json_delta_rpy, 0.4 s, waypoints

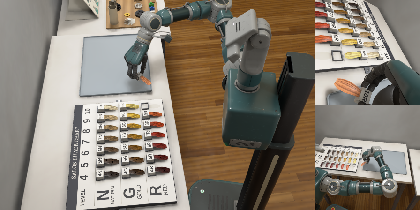R 457 -215 83, 0 0 -100, 48 88 0, 23, tips 15 28 124, 23 67 125, 6 67 125, -10 43 56, -22 42 51. Base. Camera 210 867 1070, 11 -68 -73, -99 -15 0

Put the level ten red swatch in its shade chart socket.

{"arm": {"position": {"x": -30.7, "y": 81.3, "z": -1.7}, "rotation": {"roll": -0.2, "pitch": 0.0, "yaw": 30.0}, "grip": 0.09, "thumb": {"thumb_x": 1.1, "thumb_y": 14.1, "thumb_z": -3.9}, "index": {"index_x": -0.8, "index_y": -6.8, "index_z": -1.9}, "middle": {"middle_x": -0.2, "middle_y": -5.9, "middle_z": -1.9}, "ring": {"ring_x": -0.1, "ring_y": 0.3, "ring_z": -0.1}, "little": {"little_x": 0.4, "little_y": 0.0, "little_z": -0.1}}, "base": {"forward": 0.0, "left": -0.2, "turn_left": 0.0}}
